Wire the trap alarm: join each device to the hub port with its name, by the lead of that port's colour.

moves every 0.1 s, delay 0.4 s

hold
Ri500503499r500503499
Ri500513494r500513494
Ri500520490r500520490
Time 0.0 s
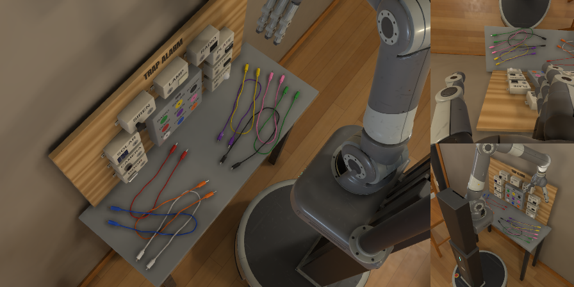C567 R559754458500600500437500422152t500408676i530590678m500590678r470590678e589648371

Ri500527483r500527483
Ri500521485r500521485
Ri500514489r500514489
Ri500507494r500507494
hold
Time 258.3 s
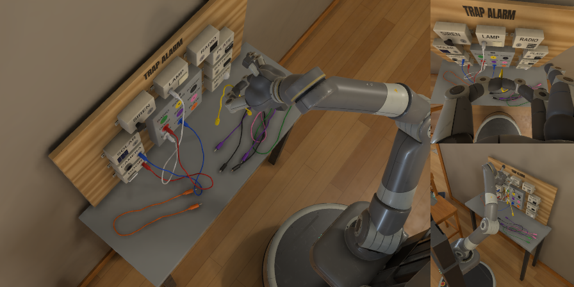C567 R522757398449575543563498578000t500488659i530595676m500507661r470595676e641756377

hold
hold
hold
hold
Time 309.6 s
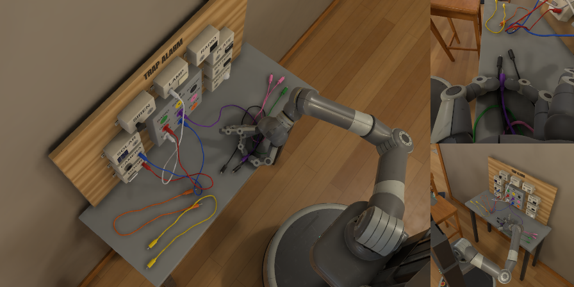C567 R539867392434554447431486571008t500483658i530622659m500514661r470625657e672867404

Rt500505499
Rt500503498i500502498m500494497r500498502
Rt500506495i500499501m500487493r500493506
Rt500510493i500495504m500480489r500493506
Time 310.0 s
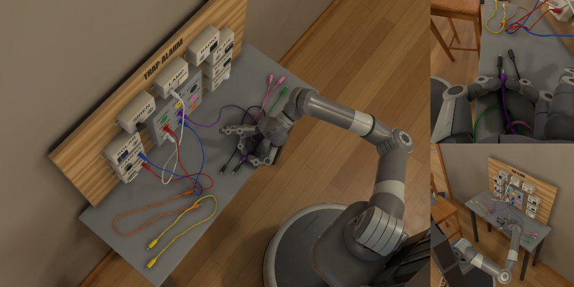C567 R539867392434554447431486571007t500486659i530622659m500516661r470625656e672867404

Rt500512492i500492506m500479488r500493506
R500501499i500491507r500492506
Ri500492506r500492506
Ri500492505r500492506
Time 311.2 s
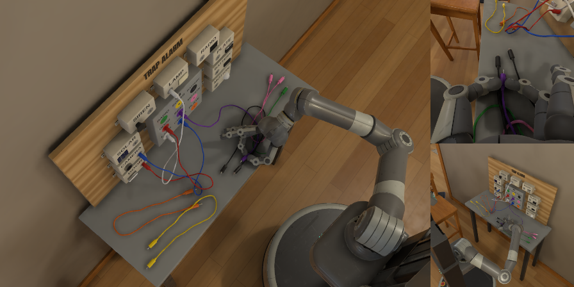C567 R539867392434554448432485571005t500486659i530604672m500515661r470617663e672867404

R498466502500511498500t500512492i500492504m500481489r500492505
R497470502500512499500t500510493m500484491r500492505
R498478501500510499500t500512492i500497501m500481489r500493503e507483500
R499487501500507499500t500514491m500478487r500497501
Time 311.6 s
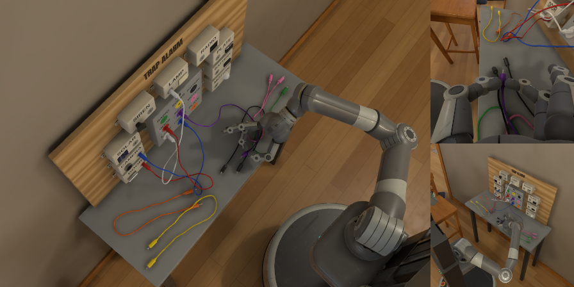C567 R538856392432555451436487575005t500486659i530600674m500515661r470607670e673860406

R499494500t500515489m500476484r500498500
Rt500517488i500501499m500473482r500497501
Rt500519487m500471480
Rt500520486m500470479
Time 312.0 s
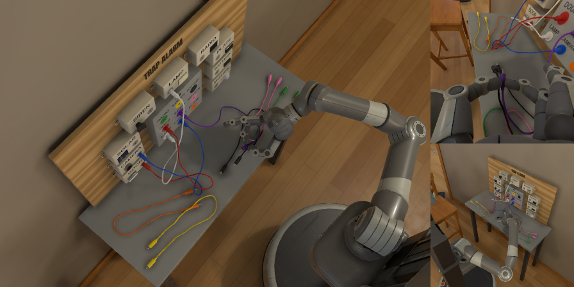C567 R537845393427557463448488584005t500486659i530593677m500515661r470597676e676848407

hold
hold
hold
hold
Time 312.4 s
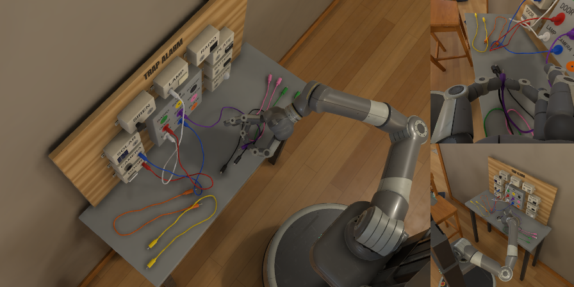C567 R537844393426557464449488585005t500486659i530594676m500515661r470595676e677847407

hold
hold
hold
hold
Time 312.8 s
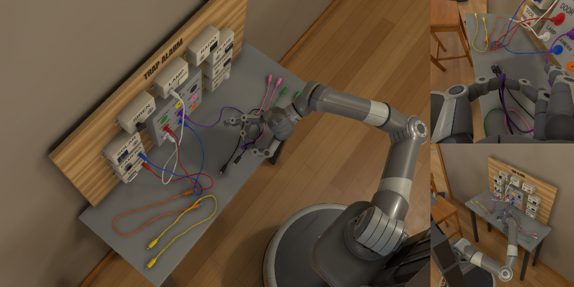C567 R537844393426557464449488585005t500487659i530594676m500515661r470594676e677847407

hold
hold
R498488498500508500500
R496476497500516499500
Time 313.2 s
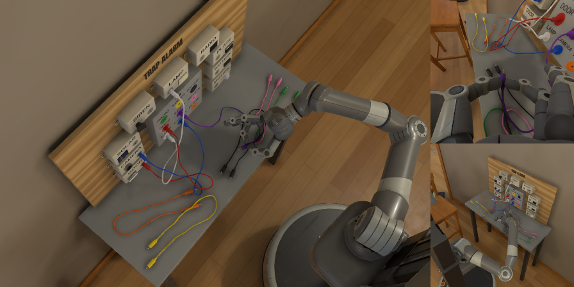C567 R537844393426557464449488585005t500487659i530594676m500515661r470594676e677847407

R495468494501521498500
R493466494501523498500t500518486m500471480e509444494
R491464492500522499500t500519486m500470479e502441492
R489466492500521499500t500520486e498436489
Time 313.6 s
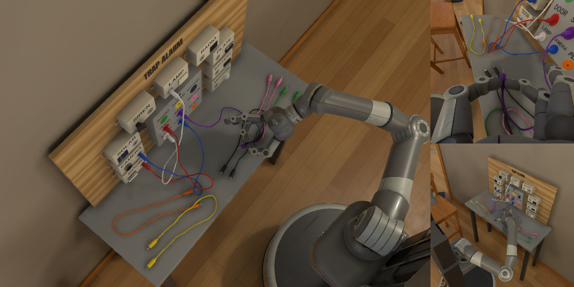C567 R536840393424557470456489589005t500487659i530594676m500515661r470594676e678844407

R488467491500520499500e491440489
R487467490500520499500m500469478e480450493
R482464489499521499500e467451495
R477459487499523499500e456446493
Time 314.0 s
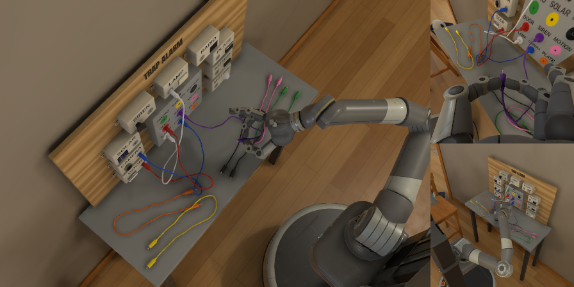C567 R533826391420560496487489599005t500487659i530594676m500515661r470594676e681820404

R472457484500523499500e445444489
R466457483500522500500e436447485
R461458482500521500500e433450478
R458463484501518500500e439451466
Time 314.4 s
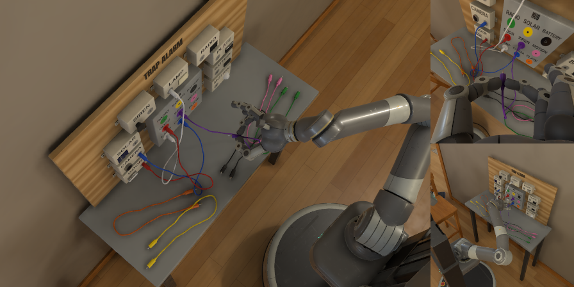C567 R526810387424562521518490598005t500487660i530594676m500515661r470594676e672795401

R456467486502515501500e448453456
R454473493502511502500e453465459
R451481500503507503500e456477466
R449489508503504503500e461483468
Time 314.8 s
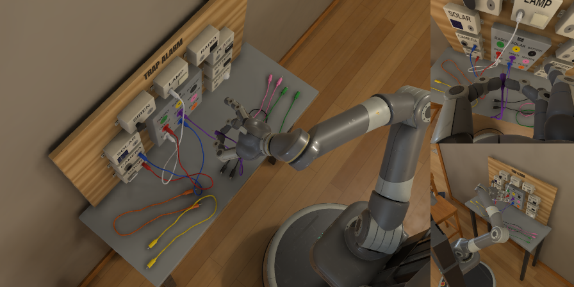C567 R511792380436563543548490587005t500487660i530594676m500515661r470594676e646772394

R449499517503502503500e464492479
R454507525502500503500
R464511527501499502500
R477509521
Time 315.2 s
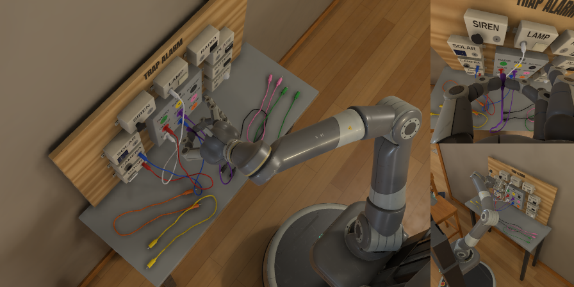C567 R490781377442560555562488578005t500487660i530594676m500515661r470594676e624755376

R489506511
Rm500470479
Rt500516488i500498501m500474483r500498501
Rt500513491i500495502m500479488r500495502
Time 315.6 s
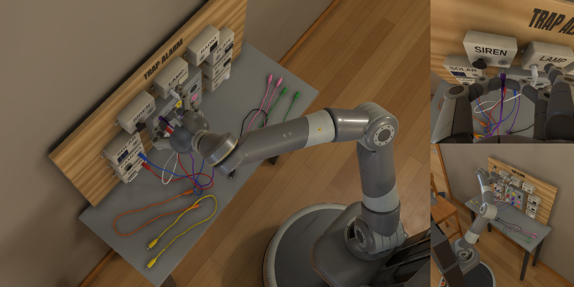C567 R472782386442557557563488577005t500487660i530594676m500515661r470594676e608756371

Rt500510493i500496502m500484491r500496502
Ri500499500r500499500
Rt500512492i500502499m500482489r500501499
Rt500511493i500503499m500483490
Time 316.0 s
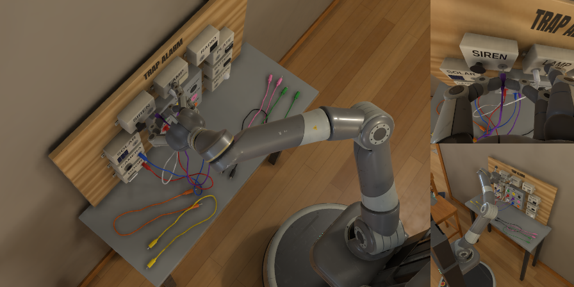C567 R470783388441557557563488577005t500487660i530593677m500515661r470593677e606757372

Rt500510493r500501500
Rr500501500
Ri500501500
hold
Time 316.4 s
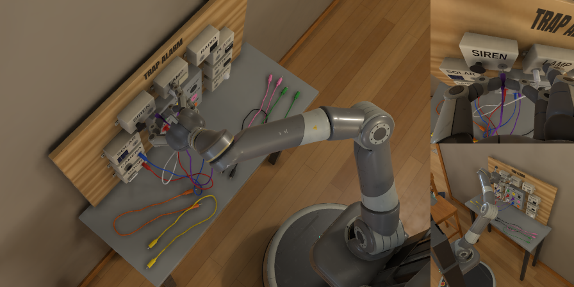C567 R470783388441557557563488577005t500487659i530592677m500515661r470593677e606757373

hold
hold
hold
Ri500511494r500511495
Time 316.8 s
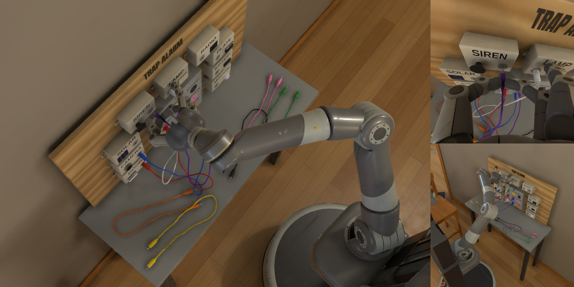C567 R470784388441557557562488577005t500487659i530594677m500515661r470594676e606758373

Ri500517490r500517491
Ri500517490r500517490
Ri500516489r500516489
Ri500515489r500516488
Ri500512491r500512490
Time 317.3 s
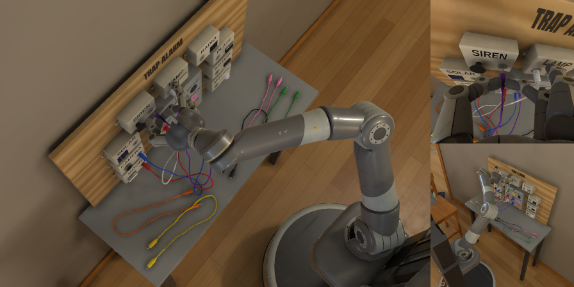C567 R470784388441557557562488577005t500487659i530600674m500515661r470600674e606758373

Ri500508493r500508493
hold
hold
hold
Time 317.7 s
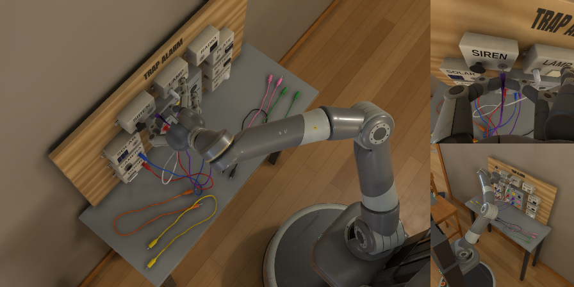C567 R470784388441557557562488577005t500487659i530621660m500515661r470621660e606758373

hold
hold
R500499500
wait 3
R499500501502500501500
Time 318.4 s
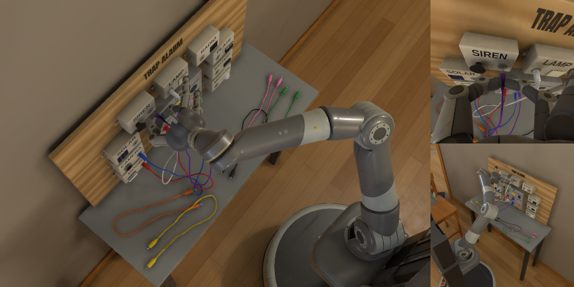C567 R470784388441557557562488577005t500487659i530626655m500515661r470626655e606758373

R497499501503500502500
R497499501502500502500
R498499501
R498500502
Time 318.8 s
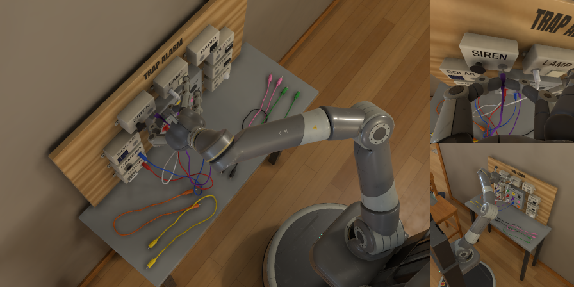C567 R470783388441557557563488577005t500487659i530626655m500515661r470626655e606758373

R497500503
R496500504
R496499504
R496500504
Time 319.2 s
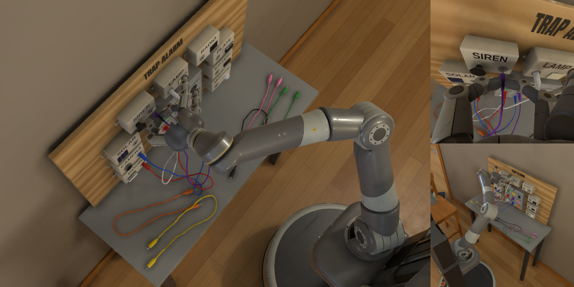C567 R469783389439554559563487577005t500487659i530626655m500515661r470626655e606757372

R496500505
R497500504
hold
hold
